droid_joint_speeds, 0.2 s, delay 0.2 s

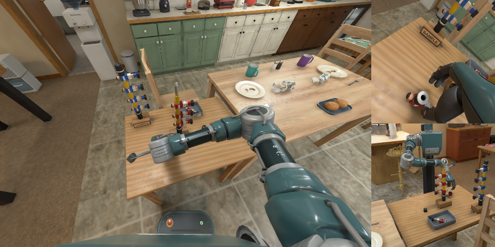R joints 74 14 -105 115 30 -79 92, 407 132 85, -1 0 -100, 94 35 -1, 49, tips 15 14 124, 24 79 125, 7 79 125, -10 41 64, -21 39 59. Torso joints 639. Base. Head 0 51. Camera 129 -1 654, 62 0 -78, 1 -100 0

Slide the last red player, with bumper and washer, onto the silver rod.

[-0.02, 0.30, 0.05, 0.13, -0.05, 0.32, 0.02, 0.49, 0.000, 0.000, 0.000, 0.000, 0.000, 0.000, 0.000, 0.000, 0.000, 0.000, 0.000, 0.000, 0.000, 0.000, 0.000, 0.001, 0.000, 0.000, 0.00, 0.00, 0.00]
